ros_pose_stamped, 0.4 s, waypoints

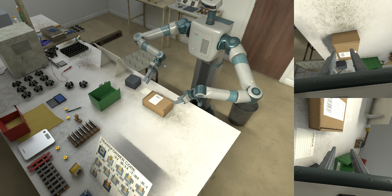R 589 -186 953, 81 10 -58, 58 7 81, 50. L 573 153 950, 8 -63 -77, 99 12 0, 50. Base. Camera 1444 750 2015, -48 -52 -71, -73 68 -1
right_pose: {position: {x: 0.5890, y: -0.1856, z: 0.9534}, orientation: {x: 0.588, y: 0.667, z: 0.344, w: 0.303}}
right_gripper: {position: 0.0500}
left_pose: {position: {x: 0.5728, y: 0.1529, z: 0.9497}, orientation: {x: 0.623, y: 0.704, z: -0.225, w: 0.255}}
left_gripper: {position: 0.0497}
base: {forward: 0.0000, left: 0.0000, turn_left: 0.000}

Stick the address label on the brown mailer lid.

finished: true
